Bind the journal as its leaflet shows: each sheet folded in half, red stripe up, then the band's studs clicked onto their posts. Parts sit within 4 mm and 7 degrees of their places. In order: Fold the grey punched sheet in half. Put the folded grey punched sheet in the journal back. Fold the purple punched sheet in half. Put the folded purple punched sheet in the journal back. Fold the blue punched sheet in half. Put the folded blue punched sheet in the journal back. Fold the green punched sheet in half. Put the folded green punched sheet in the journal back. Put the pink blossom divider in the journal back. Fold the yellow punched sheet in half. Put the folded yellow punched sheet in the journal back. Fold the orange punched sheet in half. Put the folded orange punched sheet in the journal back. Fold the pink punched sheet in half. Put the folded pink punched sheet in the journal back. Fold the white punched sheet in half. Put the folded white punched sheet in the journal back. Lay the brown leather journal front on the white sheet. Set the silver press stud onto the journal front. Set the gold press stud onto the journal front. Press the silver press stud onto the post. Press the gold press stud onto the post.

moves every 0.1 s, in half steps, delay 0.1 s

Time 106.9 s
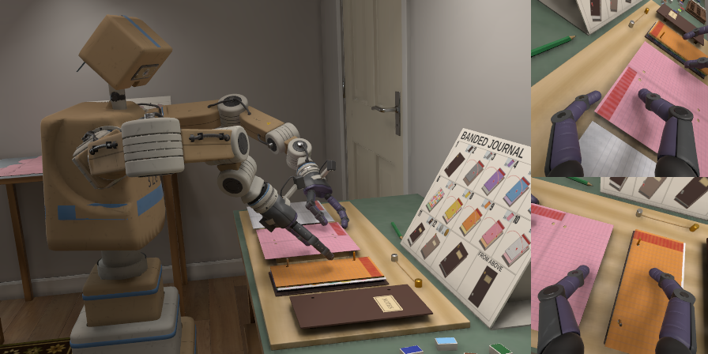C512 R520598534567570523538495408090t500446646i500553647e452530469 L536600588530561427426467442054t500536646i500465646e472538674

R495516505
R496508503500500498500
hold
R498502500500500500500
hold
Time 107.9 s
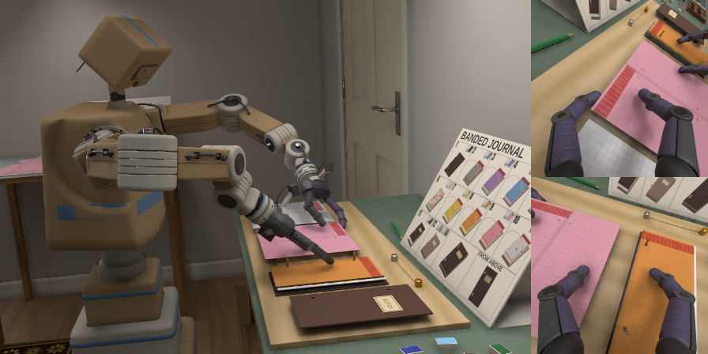C512 R520599534568569525538496408090t500447646i500553647e451533468 L534601588531561427427466441054t500536646i500465646e472537675

L496492501
L498488502
L497480505
L496476509
Rt500499500 L491474518
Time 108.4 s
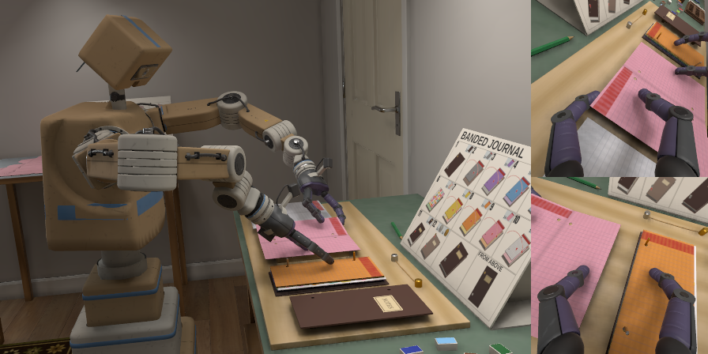C512 R520599534568569525538496408090t500447646i500553647e451533468 L534597588531561427427467441054t500536646i500465646e472535676

L486474521
L481470498
L478472470
Rt500499500 L485480474
L492492491
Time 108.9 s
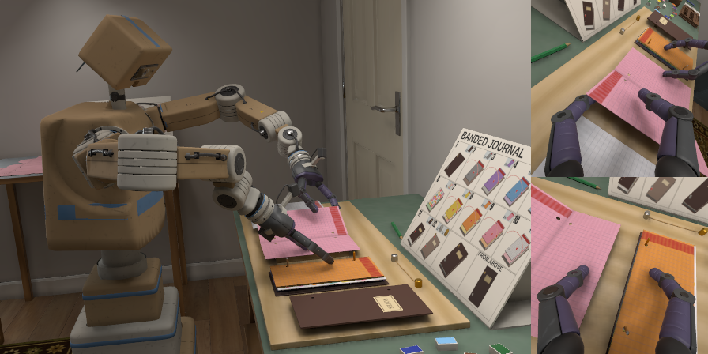C512 R520599534568569525538496408090t500446646i500553647e451533468 L530591586531561427427467441054t500536646i500465646e471530677

R496500503
hold
L494494499
L469472488498504498500
L444450472493506497500
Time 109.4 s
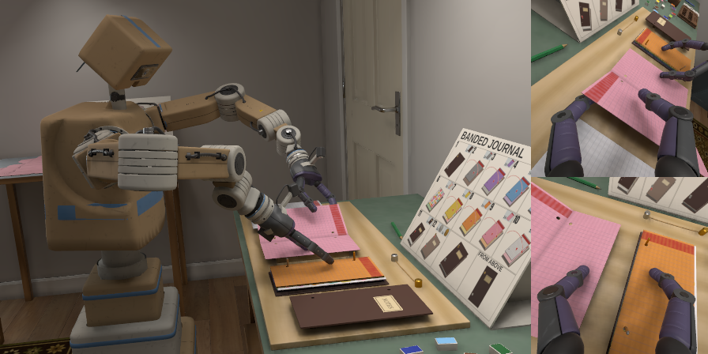C512 R520599534568569525538496408090t500446646i500553647e451533468 L527589585530561426426466442054t500536646i500465646e471529678

L431446452491506496500e493468497
L437456437489506496500
L445470427489506498500
L454486423489508498500
L467504425489508496500
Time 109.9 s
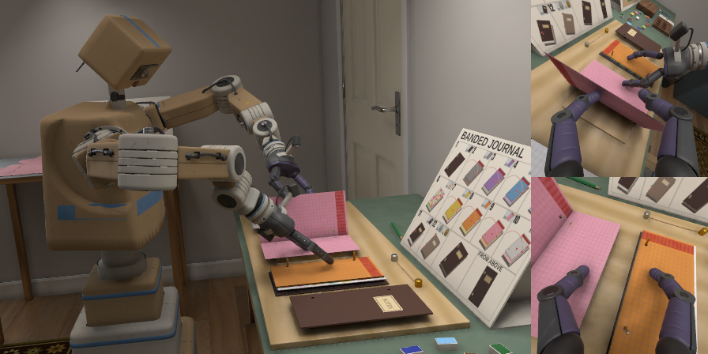C512 R520599534568569525538495408090t500446646i500553647e451533468 L511580565527552419421464451054t500536646i500465646e470525672

L477516433489506496500
L484524448491504496500
L486530462493504497500
R498496500 L494522481t500497500i500504500
R498492498 L499510494t500499500i500500501
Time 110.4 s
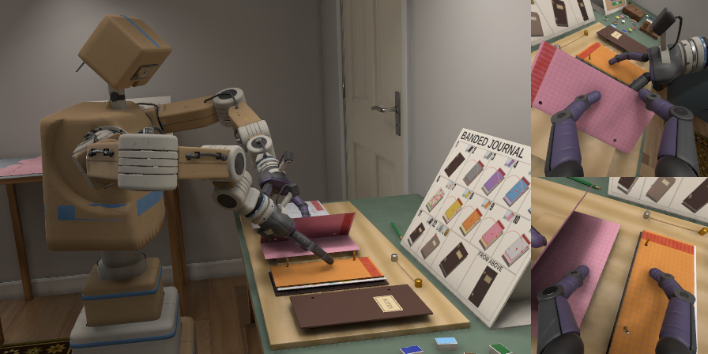C512 R520599534568569525538495408090t500446646i500553647e451533468 L508586553525547415419463455054t500536646i500465646e472533663

R500488482 L498508500t500501500
R502486459 L496512503t500501500
R508484437498508511500t500501500 L496520503
R512482428498514521500e487484496 L498528502
R513476434497518525500e503472505 L498530502
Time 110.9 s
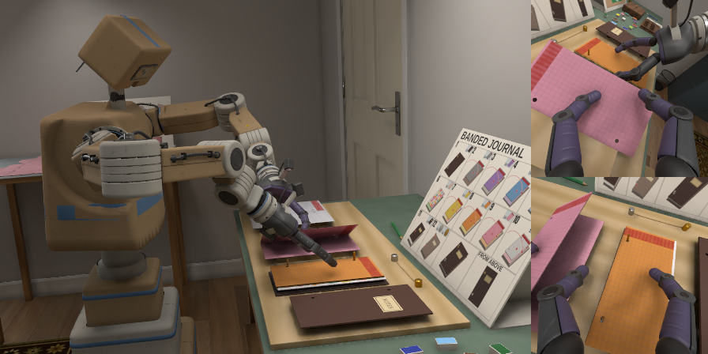C512 R522596519562576520533498405090t500446646i500553647e445533465 L509592553525547415419463455055t500536646i500464647e472537662

R509474451496518523500e517466515 L498528502
R503480473497514515500e517476513 L498524502
L496516501
L496506501
L498498502
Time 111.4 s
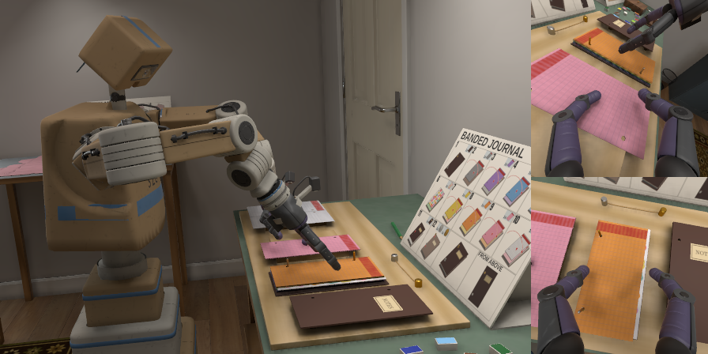C512 R523593514557581514525499403090t500447646i500553647e446529466 L508597553525547415419463455054t500536646i500464647e472541661

L497484507i500500499
R497496507 L498468513
R492490540499504504500 L501452535
R486484574498508511500 L501446559
R484486593498508513500 L508458580502500502500
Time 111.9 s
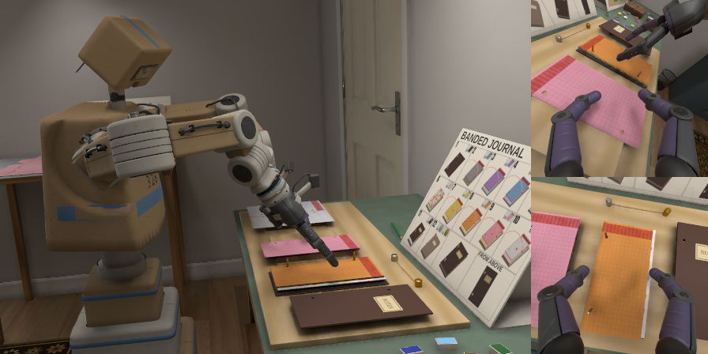C512 R522592524553584511522499402090t500447646i500553647e453523472 L509587562526547415419463455054t500536646i500465646e472534669

R483490597498510513500e573444581 L514474589505498503500
R482496595498510513500e569448590 L516484593507498503500
R482498593498510513500e561458594 L519490594506498501500
R482502593500510512500e554472597 L521496596506496501500
R483508587500508512500e545482593 L521498596505496503500
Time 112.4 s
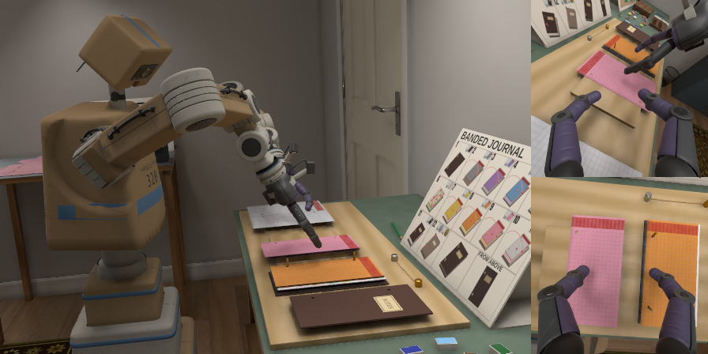C512 R517592550544590505513500401090t500447646i500553647e470511496 L515585588528552419421464450054t500536646i500465646e469528688

R488504553499504506500e528494558 L521500596505498503500
R495498517e510500518 L520500592507498503500
L519502588507498503500
L522502589506496501500
L524504591506496501500
